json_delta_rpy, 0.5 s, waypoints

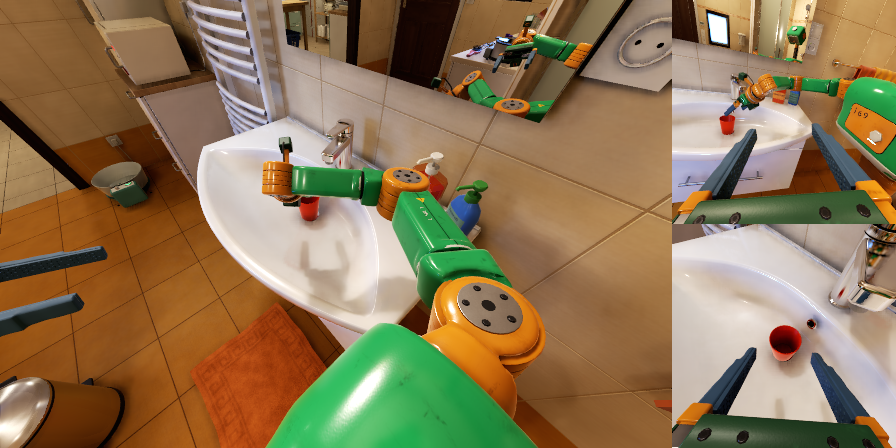R 513 -286 906, 51 -47 -72, -68 -73 -1, 80. L 397 85 1071, -24 -95 -19, -94 19 27, 80. Camera 112 -52 1304, 49 -44 -76, -67 -75 0

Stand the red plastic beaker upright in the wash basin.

{"done": true}
